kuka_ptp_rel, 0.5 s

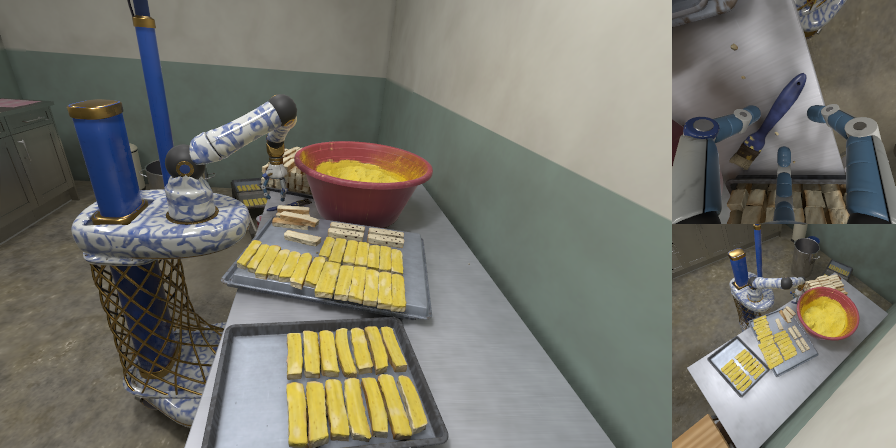R joints -17 60 61 107 114 -60 162, 290 383 882, 4 -4 -100, -60 80 -6, 61, tips 0 -39 146, 33 19 147, -34 20 147. Torso joints 583. Base. Camera 455 -985 1489, 7 88 -47, 100 -4 7

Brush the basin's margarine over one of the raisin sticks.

PTP_REL {A1 0.75, A2 1.17, A3 -1.22, A4 0.48, A5 -0.59, A6 3.20, A7 3.09}
GRIP(61.2)
